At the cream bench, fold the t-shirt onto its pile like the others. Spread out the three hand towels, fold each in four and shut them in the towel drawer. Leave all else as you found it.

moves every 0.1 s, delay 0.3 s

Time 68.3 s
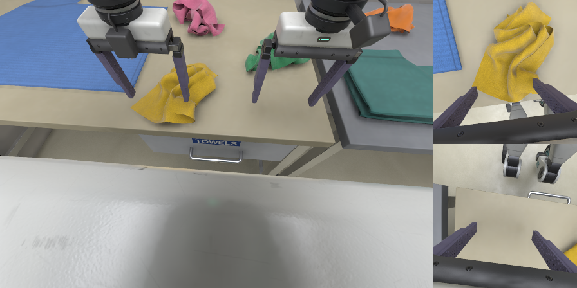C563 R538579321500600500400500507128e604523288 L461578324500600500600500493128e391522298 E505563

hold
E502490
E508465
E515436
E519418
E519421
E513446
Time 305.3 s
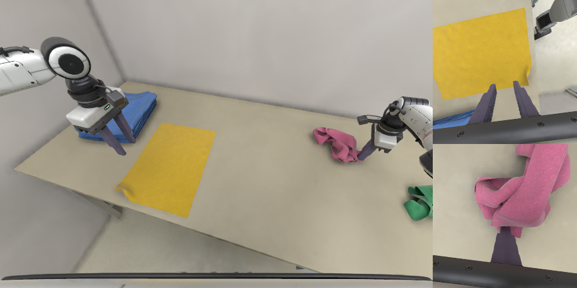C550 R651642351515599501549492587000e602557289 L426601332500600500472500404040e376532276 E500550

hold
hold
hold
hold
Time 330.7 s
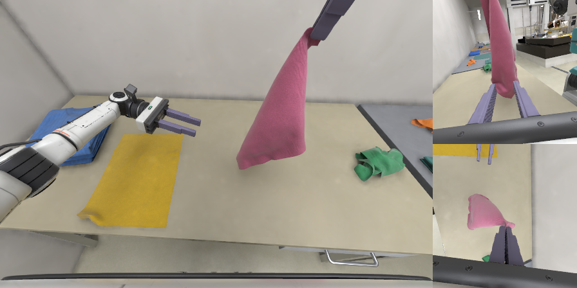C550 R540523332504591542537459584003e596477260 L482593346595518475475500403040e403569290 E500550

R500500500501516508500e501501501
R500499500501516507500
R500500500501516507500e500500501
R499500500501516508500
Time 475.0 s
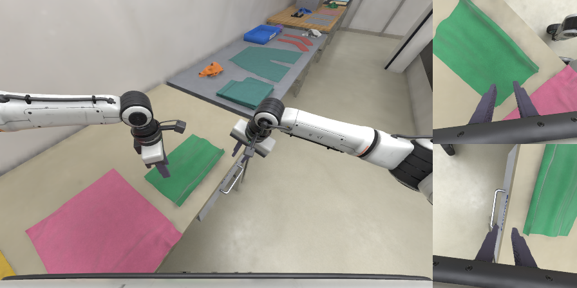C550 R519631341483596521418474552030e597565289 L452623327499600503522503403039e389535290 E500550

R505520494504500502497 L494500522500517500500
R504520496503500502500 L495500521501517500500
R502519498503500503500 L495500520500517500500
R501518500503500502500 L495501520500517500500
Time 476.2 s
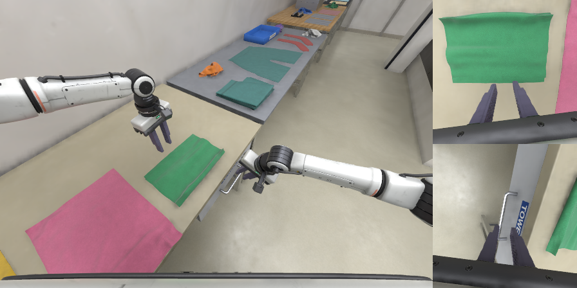C550 R523656337474591533422460548026e603576277 L445625354500600500447500415036e401539297 E500550

hold
hold
hold
R498510500
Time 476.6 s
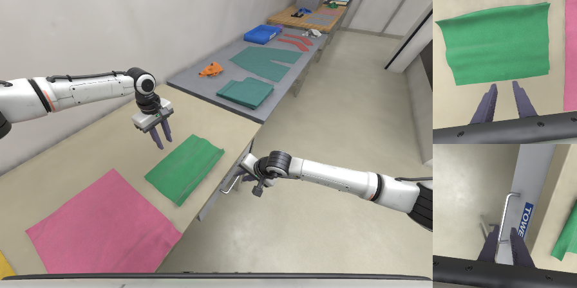C550 R523658337474590534422460547026e603577277 L445625356500600500443500418036e401539297 E500550

R496520500500501500497
R495522501
R495519502
R496517503
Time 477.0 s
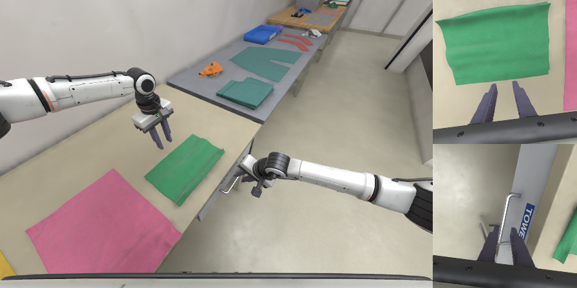C550 R522662337474591533422460548026e601579277 L445625356500600500443500418036e401539297 E500550

R496516503
R496515504
R496513505
R497511505
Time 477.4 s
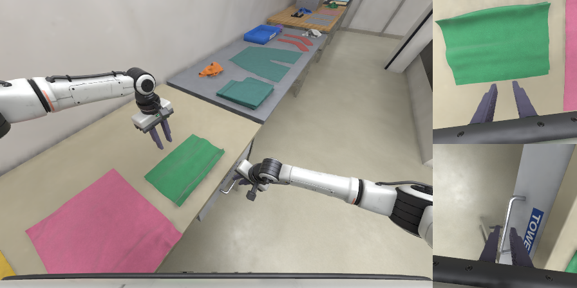C550 R520671338474591534422460548023e597582277 L445625356500600500443500418036e401539297 E500550

R497509505
R498505503
hold
R500500500
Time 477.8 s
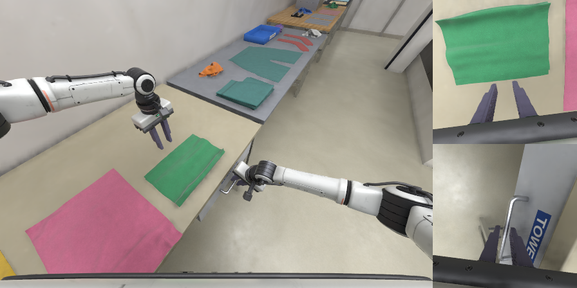C550 R519676341474591534422460548023e593585278 L445625356500600500443500418036e401539297 E500550

hold
hold
hold
R500500500500500500477
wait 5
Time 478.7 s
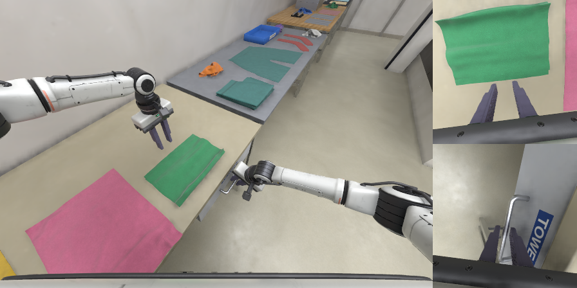C550 R519676341474590534422460548023e592585278 L445625356500600500443500418036e401539297 E500550

hold
hold
R504500497
R507500496
R511500493
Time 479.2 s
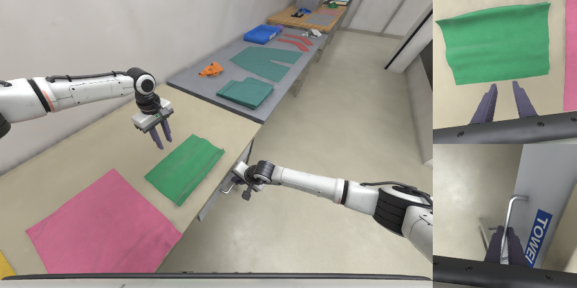C550 R518676341474590534423459549012e592585278 L445625356500600500443500418036e401539297 E500550

R514500490
R516500489
R517500489
R519500487
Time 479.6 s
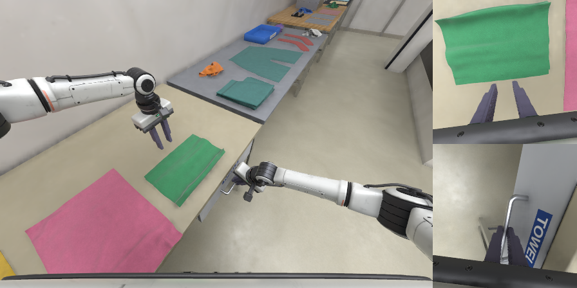C550 R521676339473590534423458549012e595585276 L445625356501600500443500418036e401539297 E500550

R522500486
R525500483
R528500481
R531500480
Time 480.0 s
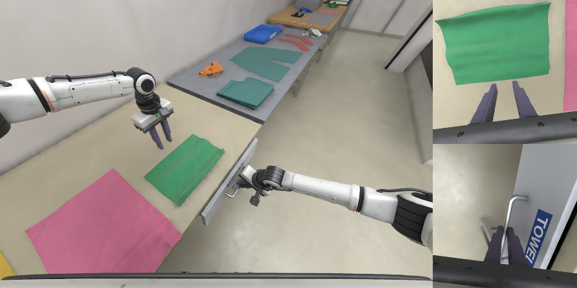C550 R526676335473590534423458549012e601583273 L445625356501600500443500418036e401539297 E500550

R534500478
R536500477
R537500477
R537500477
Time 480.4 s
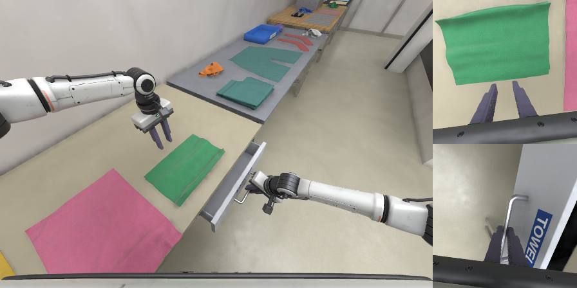C550 R539676327473590534423458549012e610580266 L445625356501600500443500418036e401539297 E500550

R537500477
R537501477
R536501477
R535501479
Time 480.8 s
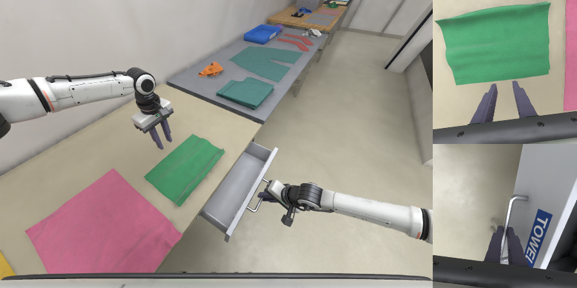C550 R550676319472590534424458549012e619574257 L445625356501600500443500418036e401539297 E500550

R533501480 L500500500
R530501483
R527501484
R525501486
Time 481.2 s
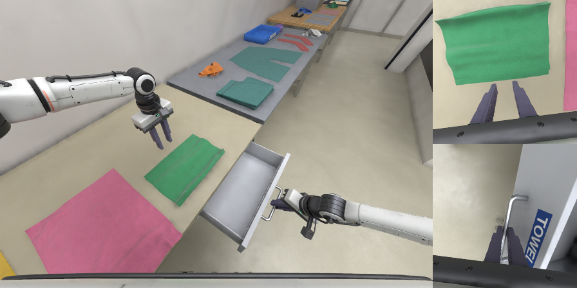C550 R562676311472590534424457549012e625568250 L445625356501600500443500418036e401539297 E500550

R524501487
R523501487
R522501488
R517501492
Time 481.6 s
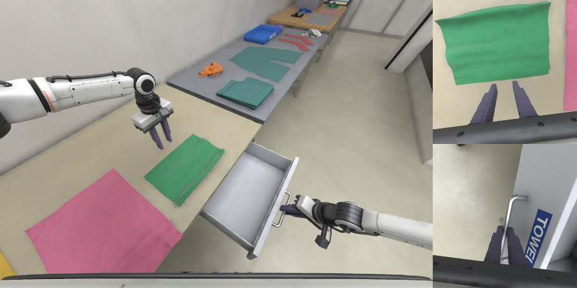C550 R569676306472590534424458549012e628563246 L445625356501600500443500418036e401539297 E500550

hold
hold
R513500495
R517500492
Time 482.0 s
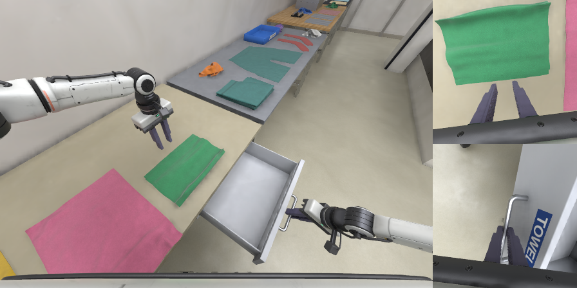C550 R573676304472590534424458549012e630561244 L445625356501600500443500418036e401539297 E500550

R520500490
R519500491
R515500493
hold
hold
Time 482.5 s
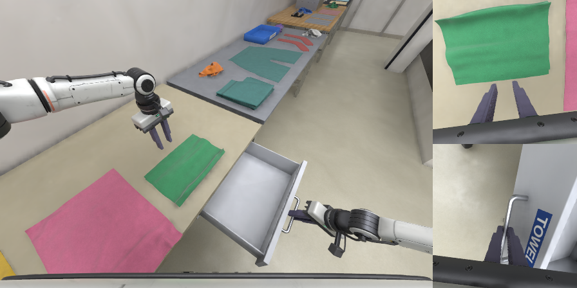C550 R576676301472590534424458549012e631559242 L445625356501600500443500418036e401539297 E500550

R514500494
R519500491
R521500489
R520500490
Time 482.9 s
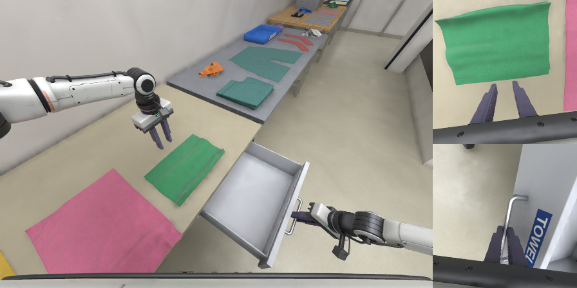C550 R577676301472590534424458549012e631558241 L445625356501600500443500418036e401539297 E500550

R515500493
hold
R509500498
hold
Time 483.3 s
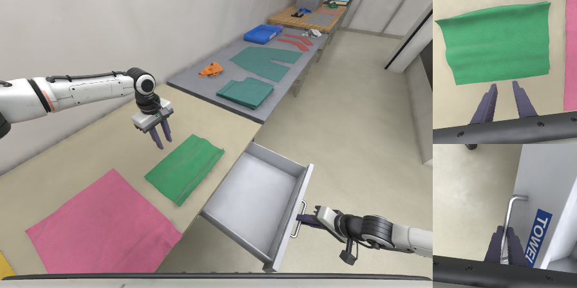C550 R582676297472590534424458549012e632556240 L445625356501600500443500418036e401539297 E500550

hold
R513500495
R518500492
R520501490
R519500491
R516501493
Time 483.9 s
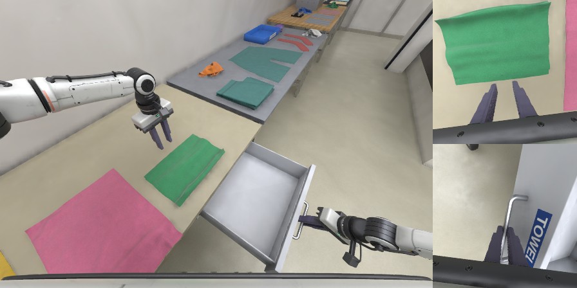C550 R584676296472590534424458549012e632555239 L445625356501600500443500418036e401539297 E500550

hold
hold
hold
R507501499500499497512
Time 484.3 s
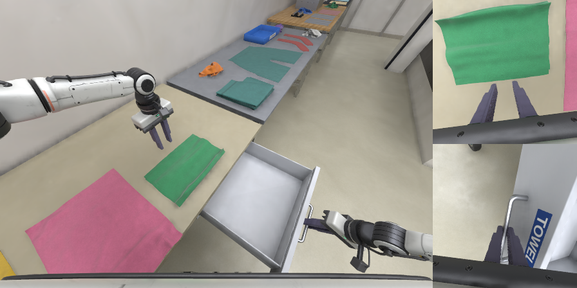C550 R587676294472590534424458549012e633553238 L445625356501600500443500418036e401539297 E500550

R504500501
R504495500
R506487497
R510475492
R509471490
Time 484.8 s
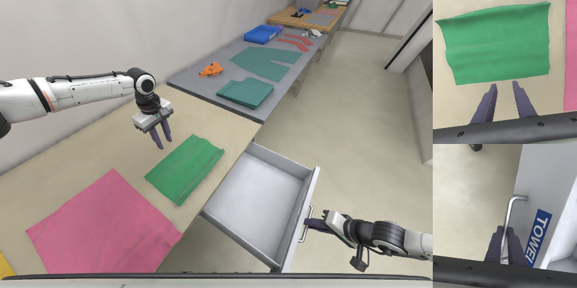C550 R587675294473590533423459549018e633553238 L445625356500600500443500418036e401539297 E500550

R505482494
hold
hold
hold
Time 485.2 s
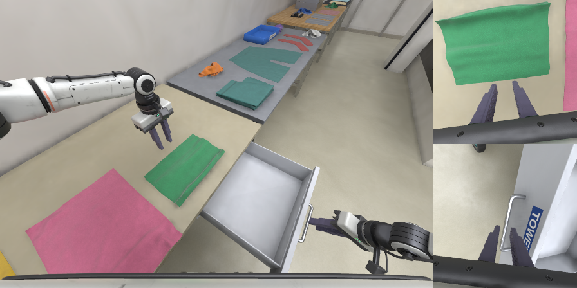C550 R590666291474590534422460548024e635544233 L445625356500600500443500418036e401539297 E500550

R498479498498505500503
R495459496496511499505
R493455496495513499500
R491459497495513499503
R489466498495513500500
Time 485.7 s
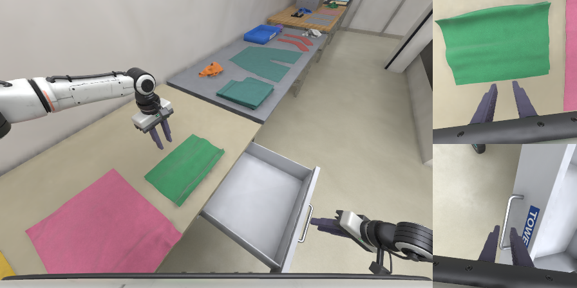C550 R589657290477592533426462555028e635538230 L445625356500600500443500418036e401539297 E500550

R486472499495514500500
R481475502495515500500
R475477505495516500500
R470478508495516500500
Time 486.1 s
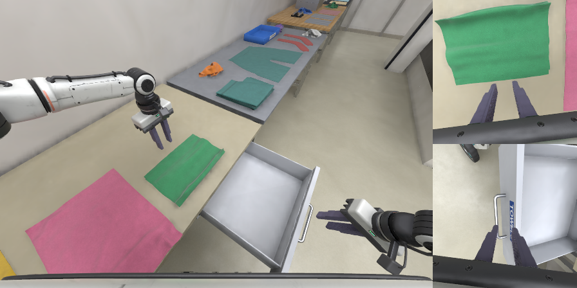C550 R585642289484594530437467570031e635531226 L445625356500600500443500418036e401539297 E500550

R466479511495515500503
R462481513495515501500e493535544
R459483514496515500500
R458484516496515500500
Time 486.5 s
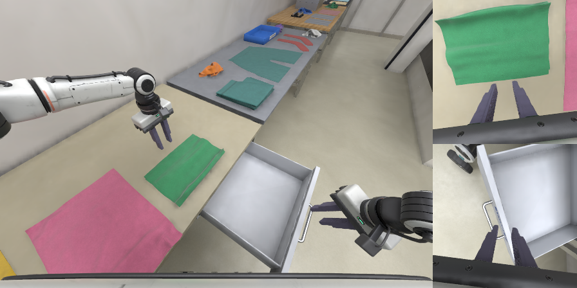C550 R573632292491596526456473586031e635541234 L445625356500600500443500418036e401539297 E500550

R458487516495516500500
R458490516495516500500
R458493516495515500500
R459496516496515500500
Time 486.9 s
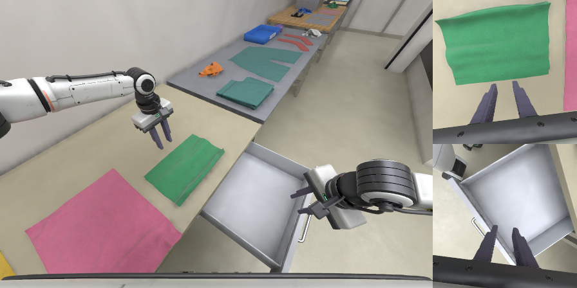C550 R555624298496598521478479595034e626556260 L445625356500600500443500418036e401539297 E500550

R461498515497514501500
R462500515497513501500
R463501515497512501500
R462501516498511501500
